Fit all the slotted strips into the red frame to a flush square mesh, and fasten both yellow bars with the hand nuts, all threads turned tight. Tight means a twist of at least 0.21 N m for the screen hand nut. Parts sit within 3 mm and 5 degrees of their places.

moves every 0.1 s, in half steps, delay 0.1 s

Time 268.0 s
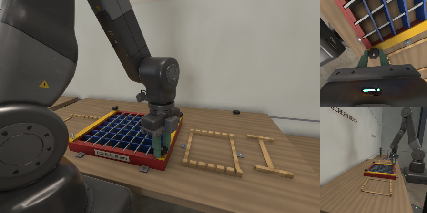C521 R497574342500600500581500559031e465430329

R499498502500620500500
R499498502500620500500
R499498502500620500500
R500498500500622500500
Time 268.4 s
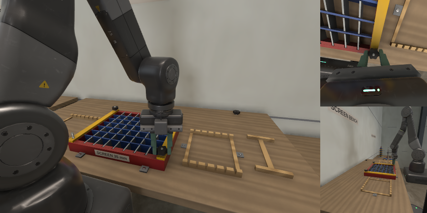C521 R497574342500600500597500474031e465430329

R502498501500622500500
R502498501500620500500
R502498501500620500500
R502498501500620500500
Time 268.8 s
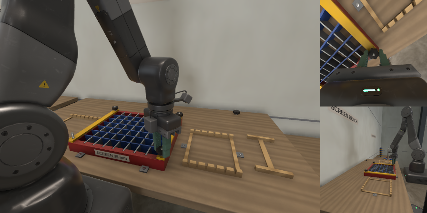C521 R497575342500600500540500408031e465430329

R502498501500620500500
R502498501500620500500
R502498501500620500500
R502498501499622502500
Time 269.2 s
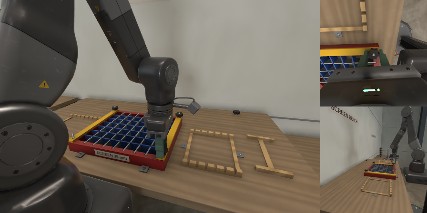C521 R497575342500600500454500411031e465430329

R502498501499622502500
R501498498500620500500
R501498498500620500500
R501498498499618502500
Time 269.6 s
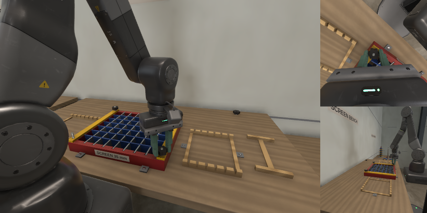C521 R497575342500600500402500480031e465430329

R501498498499600502500
R501498498499578502500
R501498498500544500500
R500498500500516500500
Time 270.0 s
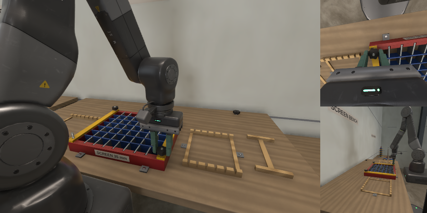C521 R497575342500600500411500545031e465430329

hold
hold
R501498498500500500510
R501498498500500500508
hold
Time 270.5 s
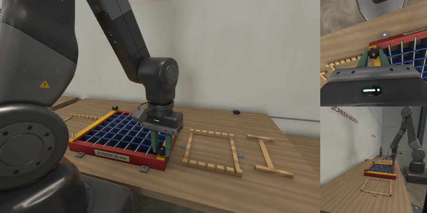C521 R497575342500600500413500548031e465430329

hold
hold
hold
R498500499500494500500
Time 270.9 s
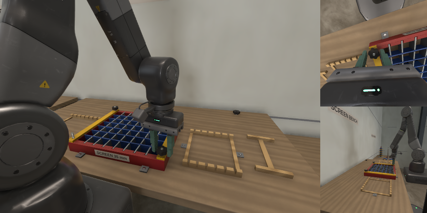C521 R497574342500600500412500548039e465430329

R498500499500470500500
R498500499500440500500
R498500499500410500500
R498500499500390500500
